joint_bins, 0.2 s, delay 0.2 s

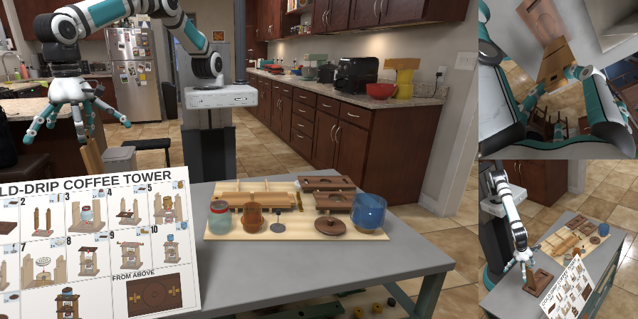R joints 36 46 65 0 70 52, 603 -399 300, -1 0 -100, 3 -100 0, 158, tips 0 -118 127, 25 -6 148, 69 95 129, -69 95 129, -26 -8 148. Torso joints 776. Base. Camera 1380 -133 502, -91 19 -37, 21 98 -2

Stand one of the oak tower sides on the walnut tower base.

130 131 123 128 130 126 255 128 128 128 128 128 128 128 128 128 128 128 128 128 128 128 128 128 128 128
